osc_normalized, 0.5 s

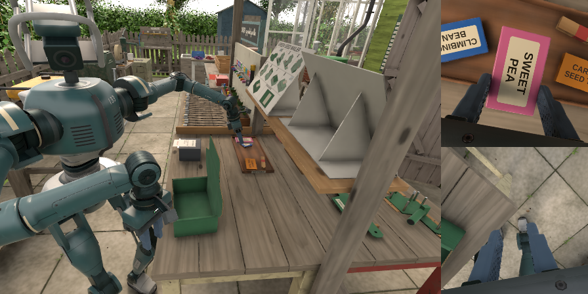R 475 -148 162, 1 0 -100, 1 -100 0, 30. L 366 617 91, 29 19 -94, 58 -82 2, 55. Base. Camera 798 -425 648, -41 78 -48, 87 49 5

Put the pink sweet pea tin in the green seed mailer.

[0.000, 0.000, 0.000, 0.000, 0.000, 0.000, 0.45, -0.208, -0.586, 0.166, -0.319, 0.065, -0.070, 0.10, 0.000, 0.000, 0.000]
